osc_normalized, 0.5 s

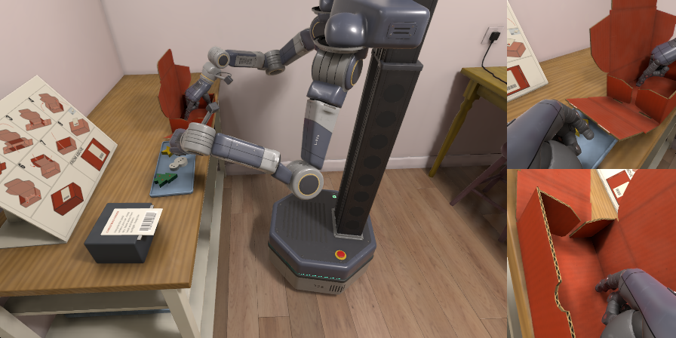R 569 -60 773, 13 -12 -98, 65 76 0, 73, tips 15 -13 122, 15 107 123, 6 44 75, -10 40 66, -21 39 60. L 485 230 809, -7 -59 -80, -95 30 -14, 32, tips 15 -15 124, 15 -79 125, 6 -44 75, -10 -40 67, -22 -39 59. Base. Camera 177 931 1310, 13 -77 -63, -99 -15 -2

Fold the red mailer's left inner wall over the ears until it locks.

[0.000, 0.000, 0.000, 0.000, 0.000, 0.000, -0.22, 0.000, 0.000, 0.000, 0.001, -0.023, 0.001, 0.000, 0.000, 0.000, 0.000, 0.000, 0.000, 0.000, 0.000, 0.000, 0.051, -0.179, 0.131, 0.082, -0.165, -0.225, 0.34, 0.000, 0.000, 0.000, 0.000, 0.000, 0.000, 0.000, 0.000, 0.000, 0.000, 0.000, 0.000, 0.000, 0.000, 0.000, 0.000, 0.000, 0.000]
